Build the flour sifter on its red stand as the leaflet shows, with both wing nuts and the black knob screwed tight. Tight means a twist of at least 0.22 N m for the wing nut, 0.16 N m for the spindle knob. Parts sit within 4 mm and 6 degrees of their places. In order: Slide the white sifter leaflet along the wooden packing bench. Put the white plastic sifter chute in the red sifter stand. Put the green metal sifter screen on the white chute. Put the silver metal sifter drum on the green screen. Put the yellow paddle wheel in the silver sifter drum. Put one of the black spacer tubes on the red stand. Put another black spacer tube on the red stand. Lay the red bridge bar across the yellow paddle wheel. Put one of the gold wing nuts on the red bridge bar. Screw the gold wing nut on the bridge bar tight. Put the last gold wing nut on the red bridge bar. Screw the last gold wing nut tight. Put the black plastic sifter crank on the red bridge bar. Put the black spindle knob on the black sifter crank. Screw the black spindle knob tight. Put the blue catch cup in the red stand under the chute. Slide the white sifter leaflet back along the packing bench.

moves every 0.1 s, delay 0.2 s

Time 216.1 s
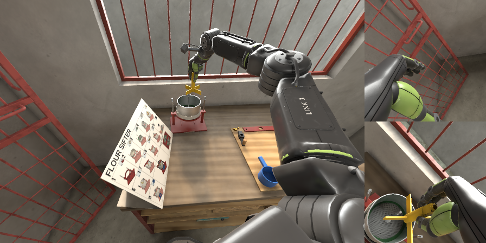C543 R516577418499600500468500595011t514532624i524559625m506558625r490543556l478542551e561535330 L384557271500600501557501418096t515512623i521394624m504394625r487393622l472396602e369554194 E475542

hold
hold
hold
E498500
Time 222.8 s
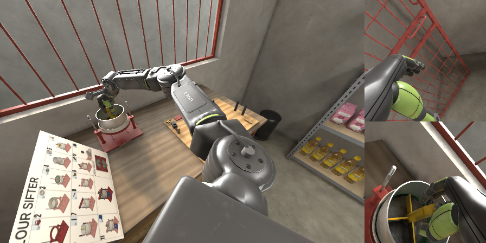C543 R402611392498600500415498553033t514523624i524571625m506571625r490541562l478540557e493550351 L380557195500600500594501467096t515512623i521394624m504394625r487393622l472396602e412554125 E439542

Rr500500502
Rr500500502l501500501
hold
R501497499i500499500l501499501
R502487499t501505499i500497499m500497499
R502475500t501500500i500499500m500499500
R503461501t501505499i500497499m500497499
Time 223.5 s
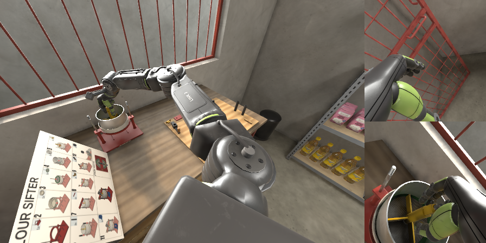C543 R402611392498600500415498553032t514523624i524570625m506570625r490541566l479539559e494549351 L380557195500600500594501467096t515512623i521394624m504394625r487393622l472396602e412554125 E439542

R507455502t501511498i499494499m500495499r500500497l500500498e505479499
R519465507500501500500t501515496i499492498m500493497l501500497
R532480515t499496501i500503501m500502501r500500501l500500501
R543497521500501499500m500505502r500500502l500500502
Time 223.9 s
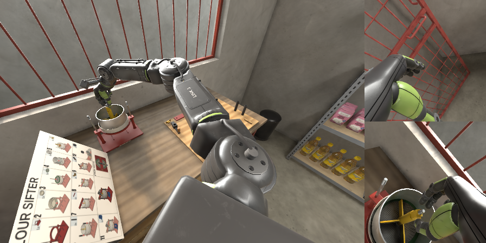C543 R404595393497600501416497553019t516532622i523565624m506566624r490541564l479539558e498542352 L380558195500600500594501467096t515512623i521394624m504394625r487393622l472396602e412554125 E439542

R547505523500502500500t499489503
R546513522r500500501
R543516521500501499500
R540520519500501499500
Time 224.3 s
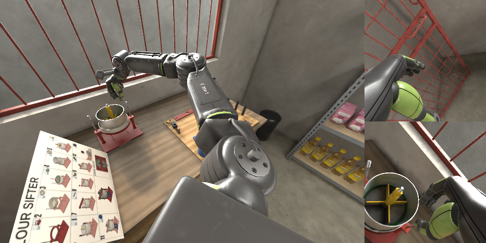C543 R422594402498600501417497556029t515525624i524569625m506569625r490541565l479539559e513544355 L380558195499600500594501467096t515512623i521394624m504394625r487393622l472396602e412554125 E439542

R538522518e523508502
R538525518499502500500
R536525517
R535527516500501499500
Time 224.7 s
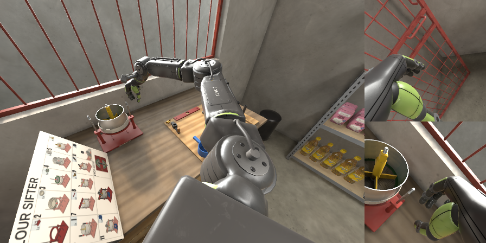C543 R439604411499600501418498557030t515524624i524569625m506569625r490540566l479539560e524548356 L380558195500600500594500467096t515512623i521394624m504394625r487393622l472396602e412554125 E439542

R533526516500501499500
R532525515
R533525515500501500500
R533525515500501500500
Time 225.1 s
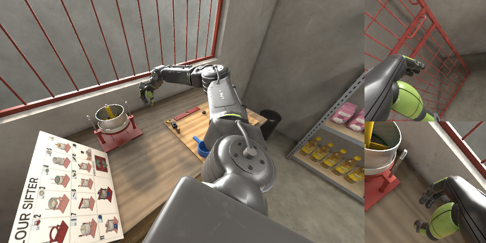C543 R454616418499600500419499558030t515524624i524569625m506569625r490540566l479539560e530553356 L379557195499600500594501467096t515512623i521394624m504394625r487393622l472396602e412554125 E439542

R532524515500502500500
R526520512
R519514509
R510506504
